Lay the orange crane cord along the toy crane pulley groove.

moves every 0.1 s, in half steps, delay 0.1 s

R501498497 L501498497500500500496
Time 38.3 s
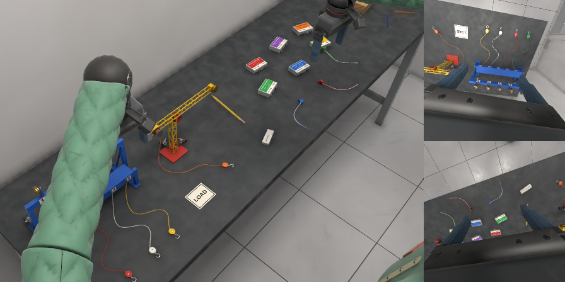C549 R590706516500600500428500431110e715670510 L457698409500600500428500431110e457663284

R501496497 L510506505500496500500
L525522518500490500489
L542540533500486500500
L556554545500480500492e494500555
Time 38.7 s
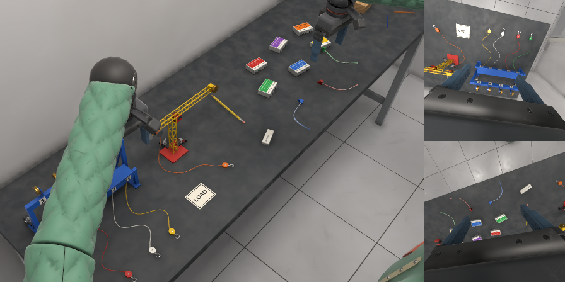C549 R590706516500600500428500431110e715670510 L460702412500600500431500428099e457663285

L565562552500476500500e494498562
L569564554501476502493e494500567
L569564554502476499500e496502573
L570568556502474499492
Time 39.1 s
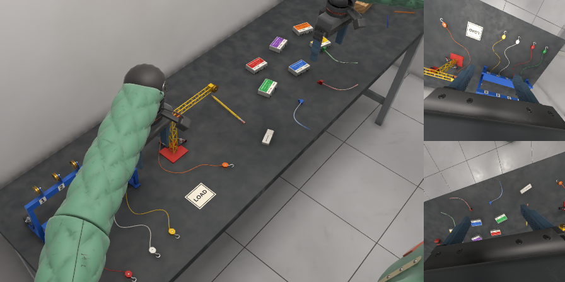C549 R590706516500600500428500431110e715670510 L473715423499600500444499417084e456662296

L570566556502474499500
L569566554500474500493
L566564553500476500500e503506585
L567566552502476499492e507508587
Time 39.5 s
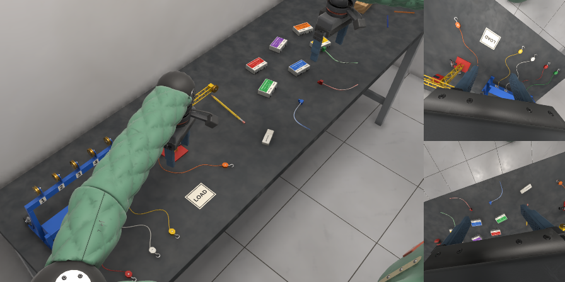C549 R590706516500600500428500431110e715670510 L487730435500600499461499408069e456663311

L570566553503474501500e509512591
L567564552503474501493e510518593
L566566553502476499500e512520596
L566566553502476499493e517524600
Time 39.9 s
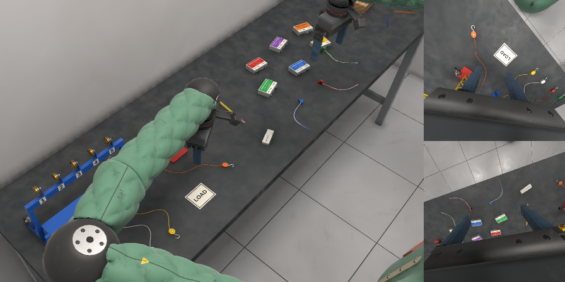C549 R590706516500600500428500431110e715670510 L500742446499600500476500403054e458664329

L567566555500474500500e521526602
L562560551500476500497e522526592
L555552544502480499500e521524581
L541538529503486501500
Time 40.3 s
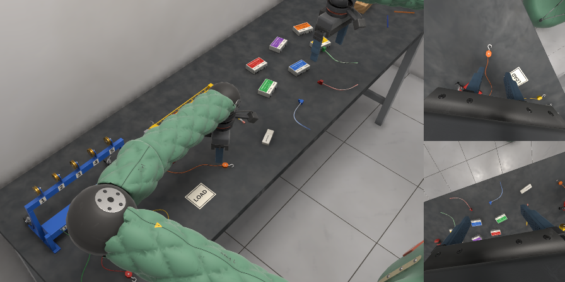C549 R590706516500600500428500431110e715670510 L515758459500600499496499400044e462667347

L523520514503492501500
L510506505502496499500
hold
hold
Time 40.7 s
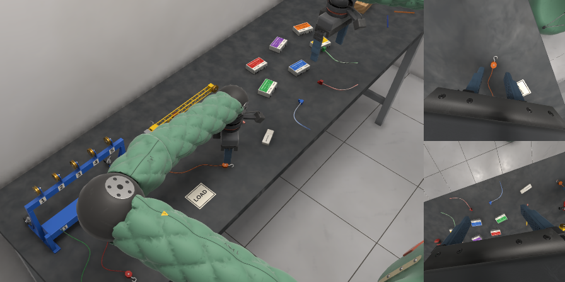C549 R590706516500600500428500431110e715670510 L519762462500600500501500400044e464669354

hold
hold
hold
L499494494
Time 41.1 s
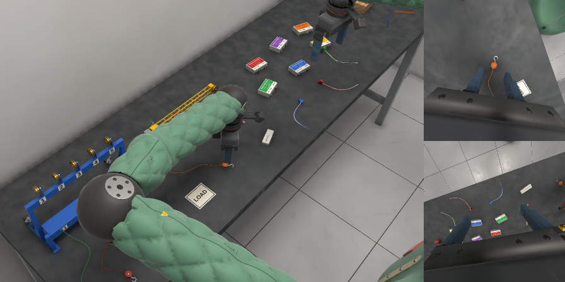C549 R590706516500600500428500431110e715670510 L520762462500600500501500400044e464669355

hold
hold
hold
L501500497
L502518499
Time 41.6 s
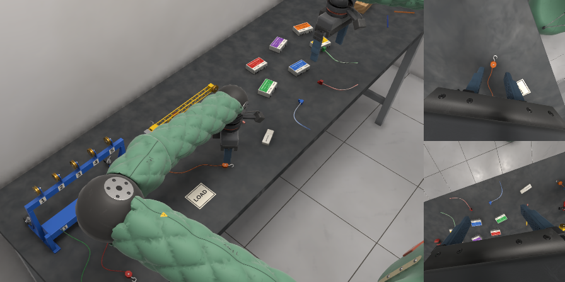C549 R590706516500600500428500431110e715670510 L519762462500600500501500400044e464669354

L500540500500502500500
L499550498
L497546499500502500500
L499538498e503522520
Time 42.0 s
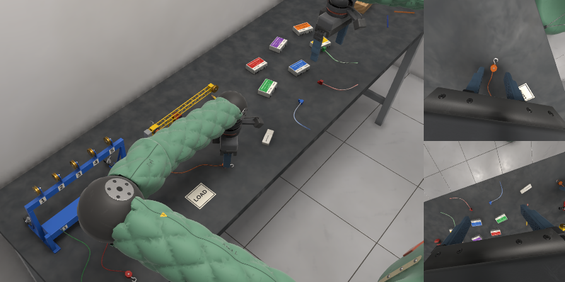C549 R590706516500600500428500431110e715670510 L519769462500600500500500400044e463673356

L501532497e503522520
L501516497
hold
hold
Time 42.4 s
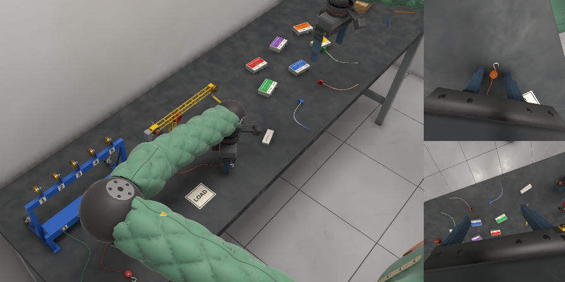C549 R590706516500600500428500431110e715670510 L519776462500600500500500400044e463676357

L501496497500500500460
L501496497500500500460
L501498497501500502460
L501498497
L501498497500500500477
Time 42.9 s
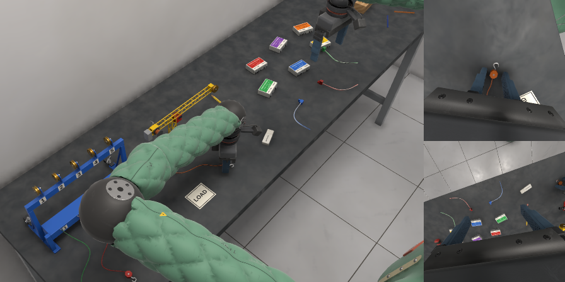C549 R590706516500600500428500431110e715670510 L519776462500600500500500400023e463676358

hold
hold
hold
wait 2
L501472497499498503500
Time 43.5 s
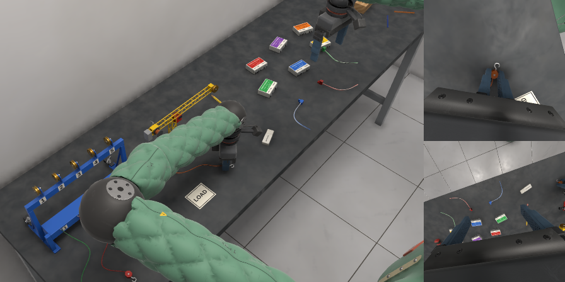C549 R590706516500600500428500431110e715670510 L519776462500600500500500400015e463676358

L499446498499496503500
L501418506498494504500e515462509
L505406516497492507500e524454520
L510402531493486511500e542444545
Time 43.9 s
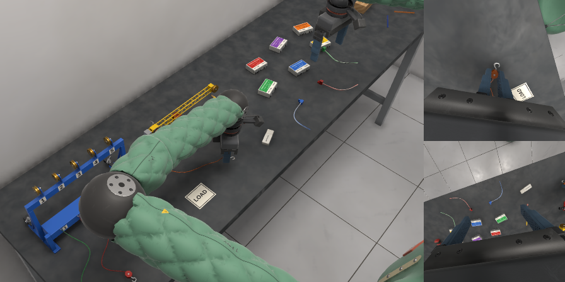C549 R590706516500600500428500431110e715670510 L519764463498600499503499400015e464671357

L511412545491480515500e553448564
L514414557489478516500e562452577
L517414562491480515500e567456578
L518414564492480517500
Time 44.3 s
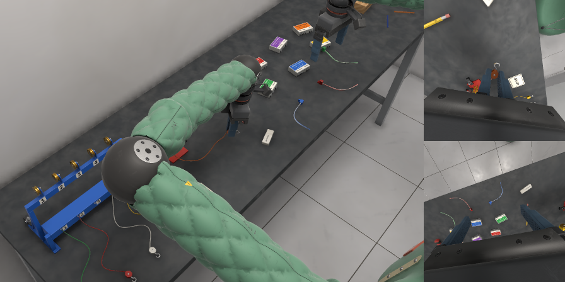C549 R590706516500600500428500431110e715670510 L522746474488599491517493402015e474658367

L517414562492480517500
L517412562492480517500
L516414561493480516500e579472576
L516416561492480517500e588476578
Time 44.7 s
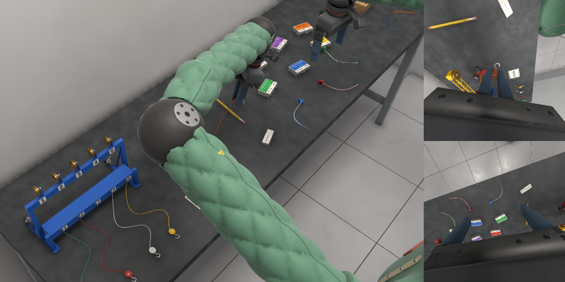C549 R590706516500600500428500431110e715670510 L526729487479596482532489406015e489649380

L517414565490478518500e595484582
L511424568492478517500e596500587
L505432572492480517500e596512587
L492450578492484514500e596532591
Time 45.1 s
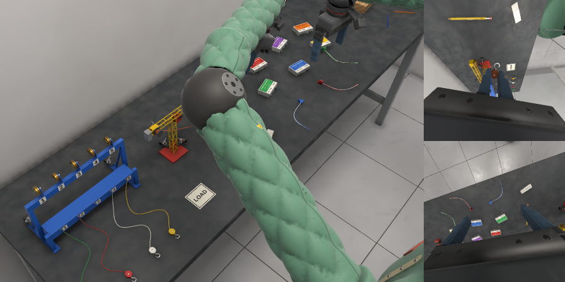C549 R590706516500600500428500431110e715670510 L528712502472592471548488413015e507643394

L483466579494486513500e594550595
L479482565495488510500e581560582
L484490543498492508500e561554566
L489496521e541540543
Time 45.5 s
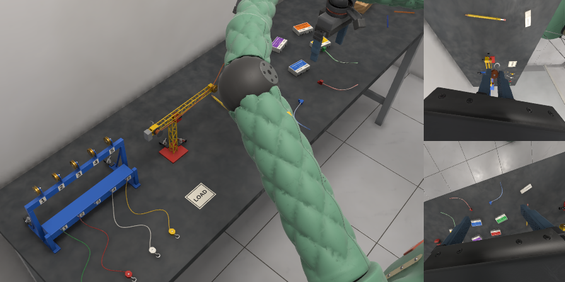C549 R590706517500600500428500431110e714669510 L526706516469588464557487419015e523648410

hold
L500496496500500500500
hold
R499498498
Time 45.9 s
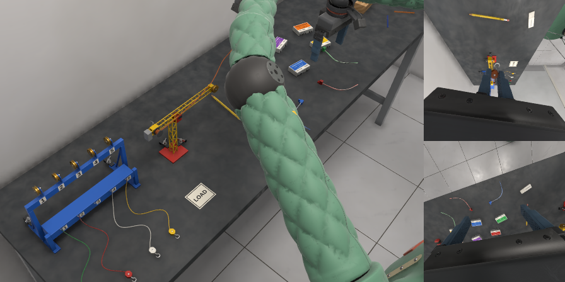C549 R590706516500600500428500431110e714669510 L525706519467587463559488420015e527650412

hold
hold
hold
L499498494
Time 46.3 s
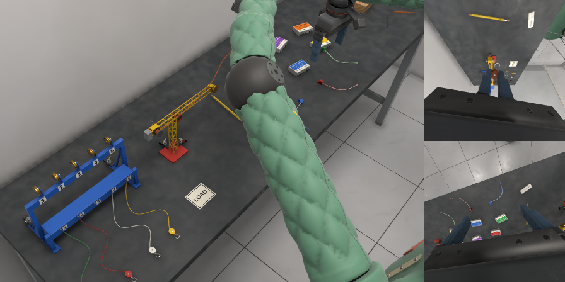C549 R590706516500600500428500431110e714670510 L525706520467587463559488420015e527651413

hold
hold
hold
hold
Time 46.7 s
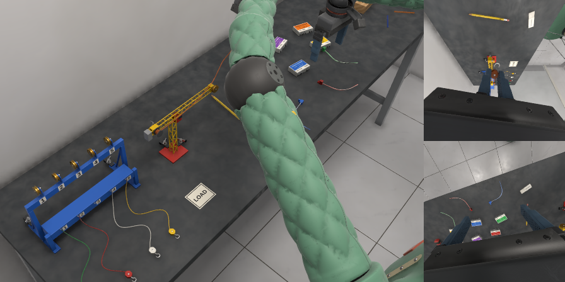C549 R590706516500600500428500431110e714669510 L525706519468587463559488420015e527651413

hold
hold
L509516504499500503500
L517536513496500505500
L525558522493502507500
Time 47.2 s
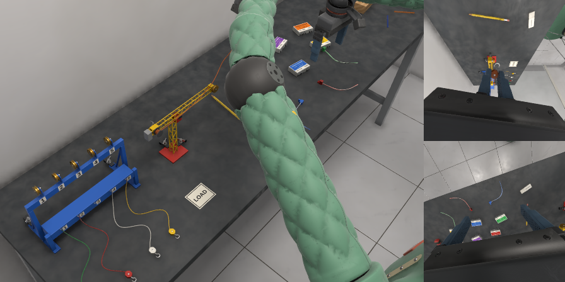C549 R590706516500600500428500431110e714669510 L525707520467587463559488420015e527651413

L525566525493502507500
L521568520493500507500e555574551
L513560510494500506500
L509550504
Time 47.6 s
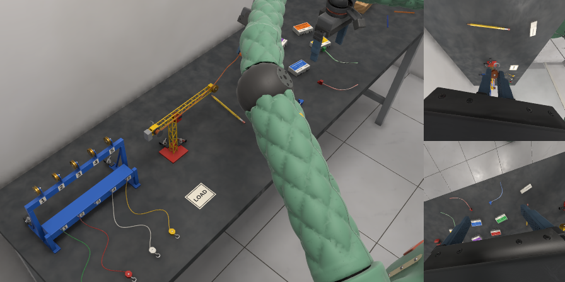C549 R590707517500600500428500431110e714669510 L530721525463583458559486421015e535662421

L506540501
L504538500
L502538499
L501536497
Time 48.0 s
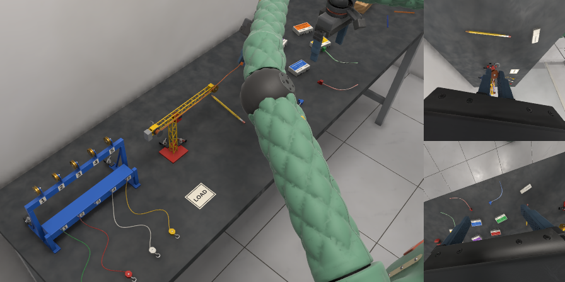C549 R590706516500600500428500431110e714669510 L531730527462582457559486421015e536668424

L501530497e519540519
L500518496
hold
hold
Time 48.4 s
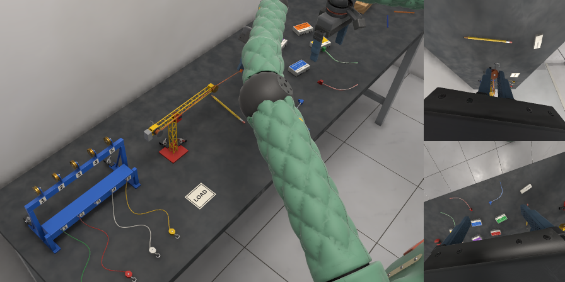C549 R590706516500600500428500431110e714669510 L532737527462582457559486421015e536670425

hold
L498516492498500504500
L492536486493500507500
L485554479489500509500
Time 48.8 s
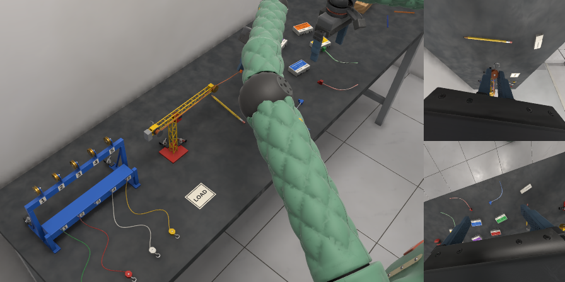C549 R590706516500600500428500431110e714669510 L531738527462582457559486421015e536671425

L477560474490500511500e512554519
L472562466490500511500e503548512
L469554461489500509500e495546508
L463546455491500508500e485538502
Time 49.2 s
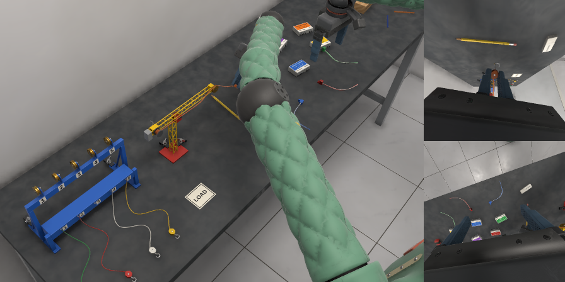C549 R590706516500600500428500431110e714669510 L527752522455575451560485422015e534677426

L460540450491500508500e479534501
L457530449491500508500e482522497
L461520451491500508500e483522499
L469508461493500507500e488520500
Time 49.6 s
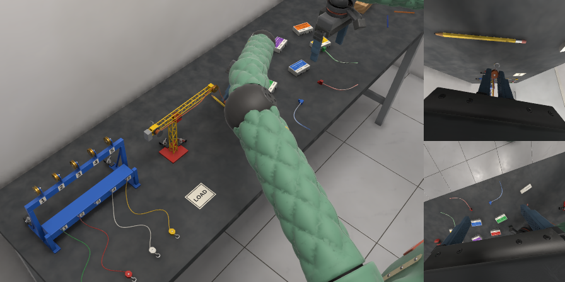C549 R590706516500600500428500431110e714669510 L519761513451568446561483423015e528678424

L477504470496500505500e491520501
L487498482e502518508
L495498491498498501500
hold
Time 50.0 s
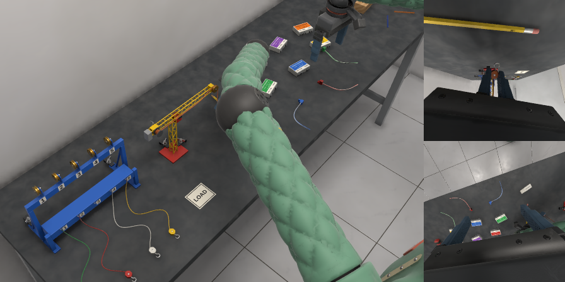C549 R590706516500600500428500431110e715669510 L514762507449564443562482423015e523676421

L501498497500500500500
L500496496502502499529
L500496496
L501494497500500500500
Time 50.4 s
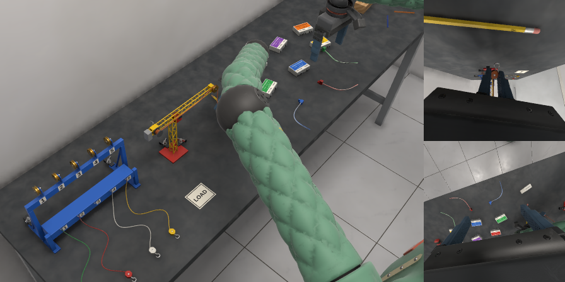C549 R590706516500600500428500431110e714669510 L514763507449564443562482424015e524677421

L512482509
L527466521
L543448532
L552438539
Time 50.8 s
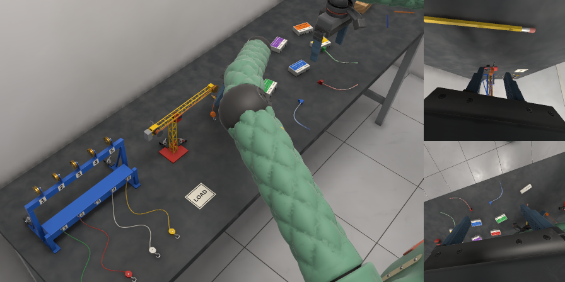C549 R590706516500600500428500431110e715669510 L516759509449564443562482424044e526676423

L544444534e568522534
L531458523e556522526
L516476511
L506490501
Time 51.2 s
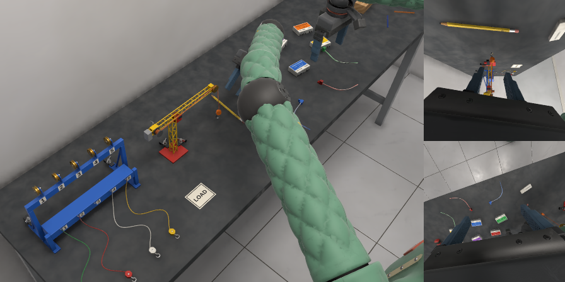C549 R590706516500600500428500431110e714669510 L525749517449564443562482424044e536675426

hold
hold
L500496496
hold
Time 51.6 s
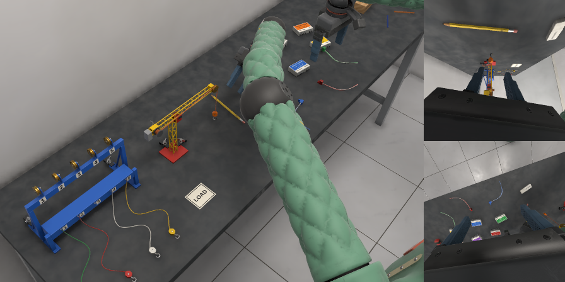C549 R590706516500600500428500431110e714669510 L526748517449564443562482424044e537676427

hold
hold
L500498496
hold
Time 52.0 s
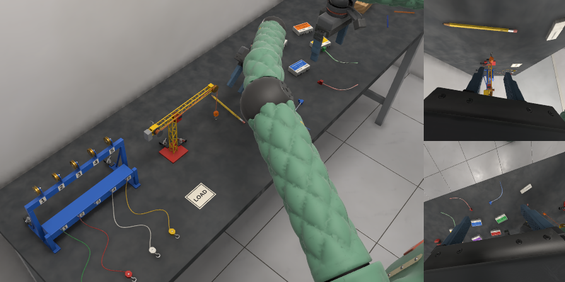C549 R590706516500600500428500431110e714669510 L526748517449564443562482424044e537675427

hold
hold
hold
hold
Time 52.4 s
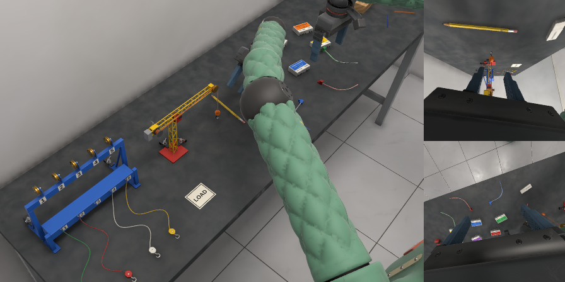C549 R590706516500600500428500431110e714669510 L526748517449564443562482424044e537675427

hold
hold
hold
hold
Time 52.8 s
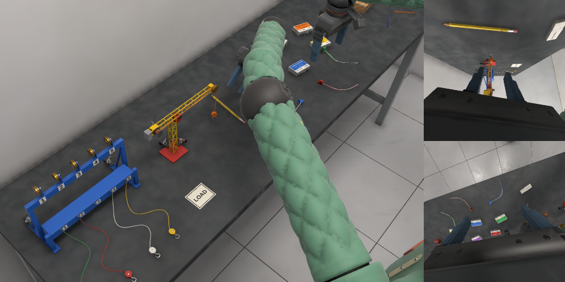C549 R590706516500600500428500431110e714669510 L526748517449564443562482424044e537675427

hold
hold
hold
hold
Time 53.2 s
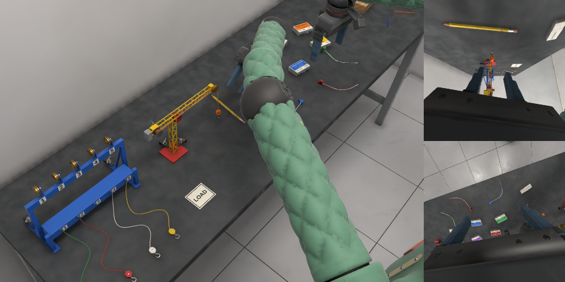C549 R590706516500600500428500431110e714669510 L526748517449564443562482424044e537675427

hold
hold
hold
hold
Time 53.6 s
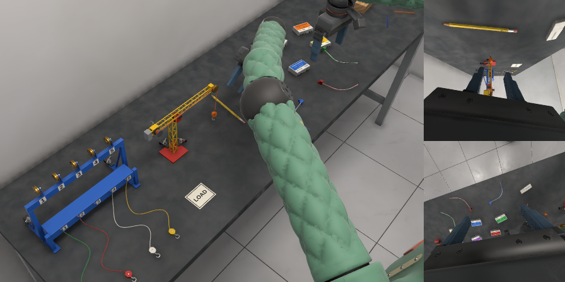C549 R590706516500600500428500431110e714669510 L526748517449564443562482424044e537675427

hold
hold
hold
hold
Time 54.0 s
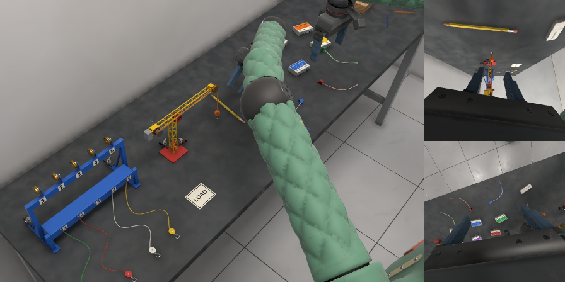C549 R590706516500600500428500431110e714669510 L526748517449564443562482424044e537675427

hold
hold
hold
hold
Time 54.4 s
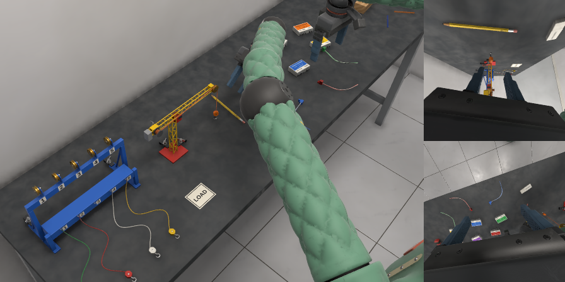C549 R590706516500600500428500431110e714669510 L526748517449564443562482424044e537675427

hold
hold
hold
hold
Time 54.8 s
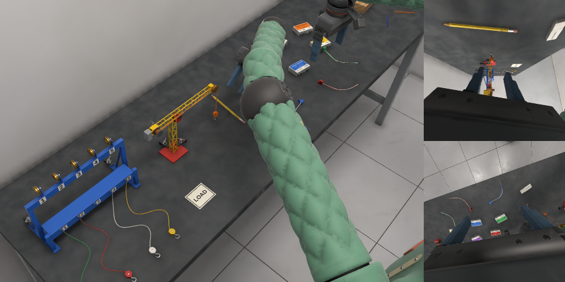C549 R590706516500600500428500431110e714669510 L526748517449564443562482424044e537675427

hold
hold
hold
hold
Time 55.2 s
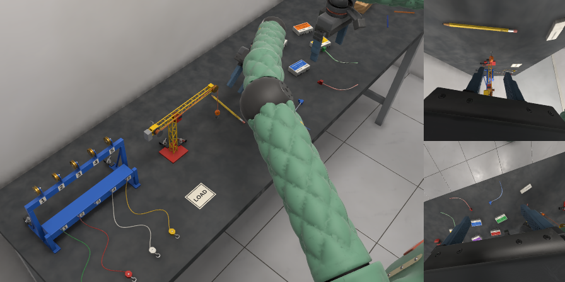C549 R590706516500600500428500431110e714669510 L526748517449564443562482424044e537675427

hold
hold
hold
hold
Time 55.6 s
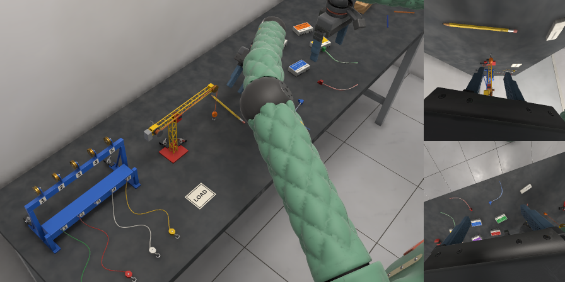C549 R590706516500600500428500431110e714669510 L526748517449564443562482424044e537675427

hold
hold
hold
hold
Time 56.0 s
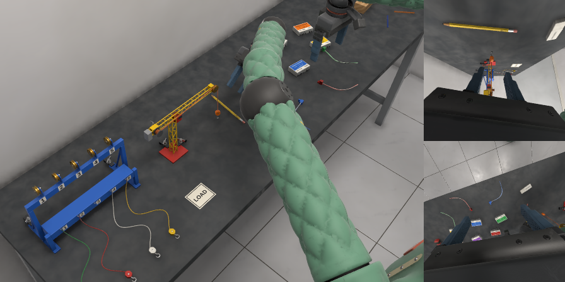C549 R590706516500600500428500431110e714669510 L526748517449564443562482424044e537675427

hold
hold
hold
hold
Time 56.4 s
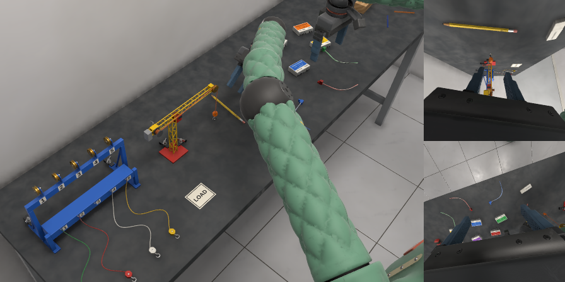C549 R590706516500600500428500431110e714669510 L526748517449564443562482424044e537675427

done
